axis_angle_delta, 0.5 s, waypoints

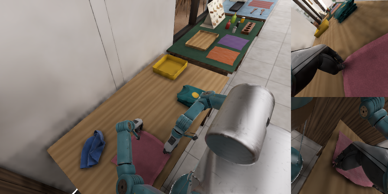R 310 -6 834, 0 0 -100, 21 98 0, 0, tips 14 40 125, 21 49 125, 3 52 126. L 553 -7 832, 1 0 -100, -21 98 0, 0, tips 18 -42 123, 22 -57 125, 4 -53 124. Base. Camera 167 311 1719, 45 -49 -75, -78 -62 -7

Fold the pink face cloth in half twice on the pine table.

right position: 0.3 -4.4 -0.1; rotation: -0.67 0.47 -0.58 0.1; thumb: 0.5 3.1 -1.4; index: -0.2 -1.7 -0.9; middle: 0.2 -1.1 -0.6
left position: 0.2 -4.5 0.0; rotation: -0.29 -0.93 -0.22 0.1; thumb: 0.1 -2.1 -1.1; index: -0.3 1.7 -0.7; middle: 0.0 0.5 -0.3
base: 0.0 0.0 0.0
